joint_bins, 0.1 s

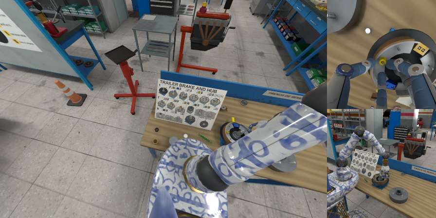R joints 42 29 -7 113 5 38 -142, 347 -310 944, 0 0 -100, 0 100 0, 22, tips 0 -22 148, 15 9 146, -15 10 146. Torso joints 589. Base. Head 14 59. Camera 7 167 1598, 50 13 -85, 25 -97 0

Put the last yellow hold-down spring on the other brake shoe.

133 132 127 123 129 130 127 37 128 132 128 127 127 128 128 127 128 128 128 128 128 128 128
